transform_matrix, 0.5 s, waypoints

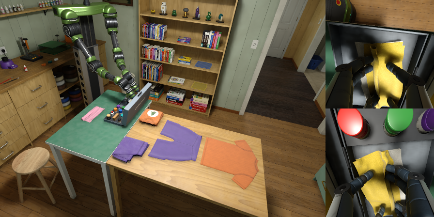R 730 -137 828, 0 0 -100, -94 -33 0, 27, tips 0 -23 145, 12 22 146, -12 21 146. L 672 -29 829, 0 0 -100, 94 33 0, 28, tips 0 23 146, 12 -22 147, -12 -22 146. Base. Camera 1856 -1167 1895, -48 66 -58, 78 62 6
right matrix: 0.328 -0.945 -0.004 0.730 -0.945 -0.328 0.003 -0.137 -0.004 0.003 -1.000 0.828; gripper: 0.027; thumb: 0.000 -0.023 0.145; index: 0.012 0.022 0.146; middle: -0.012 0.021 0.146
left matrix: -0.329 0.944 -0.001 0.672 0.944 0.329 0.001 -0.029 0.002 -0.001 -1.000 0.829; gripper: 0.028; thumb: 0.000 0.023 0.146; index: 0.012 -0.022 0.147; middle: -0.012 -0.022 0.146
base: 0.000 0.000 0.000

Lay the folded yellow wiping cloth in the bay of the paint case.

right matrix: 0.328 -0.945 -0.004 0.730 -0.945 -0.328 0.003 -0.137 -0.004 0.003 -1.000 0.822; gripper: 0.028; middle: -0.012 0.022 0.146
left matrix: -0.330 0.944 -0.001 0.672 0.944 0.330 0.001 -0.029 0.002 -0.001 -1.000 0.823
